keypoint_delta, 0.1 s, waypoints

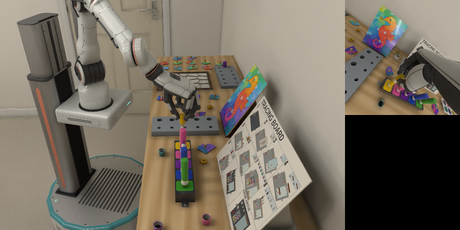R 22 586 969, 5 100 3, 100 -5 0, 12, tips 21 50 176, 34 84 178, 8 83 177, -14 61 80, -31 59 72. Base. Camera 766, -1 52 86, 100 2 0

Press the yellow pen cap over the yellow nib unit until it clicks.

R501509503510499495487501495t505540482i496479491m499482491r500500500l501500501 B500500500
